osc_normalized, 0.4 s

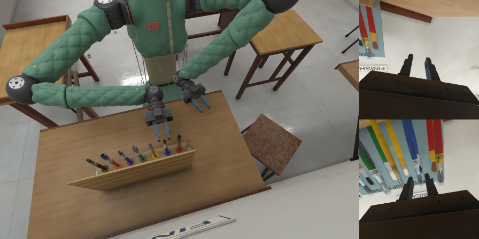R 783 -125 180, 100 0 0, 0 100 0, 29. L 669 88 130, 96 26 4, -26 96 1, 32. Base. Camera 1032 -122 807, -44 11 -89, 25 97 0

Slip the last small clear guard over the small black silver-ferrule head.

[-0.357, -0.263, 0.073, 0.000, 0.000, 0.000, 0.47, -0.001, 0.002, 0.000, 0.000, 0.000, 0.000, 0.43, 0.000, 0.000, 0.000]
